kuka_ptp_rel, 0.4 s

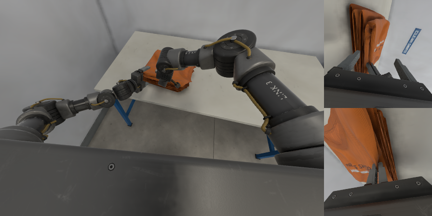R joints 89 -8 -117 70 -58 -28 99, 657 28 87, 60 0 -80, -75 34 -56, 5. L joints 43 42 -73 108 11 -37 -34, 627 143 133, 85 -42 -31, 27 -14 95, 99. Torso joints 762. Base. Head 5 60. Camera 117 6 641, 50 4 -87, 9 -100 0

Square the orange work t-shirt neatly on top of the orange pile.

R: PTP_REL {A1 -0.02, A2 -0.09, A3 0.15, A4 0.38, A5 -0.40, A6 -0.30, A7 0.47}
R: GRIP(0.0)
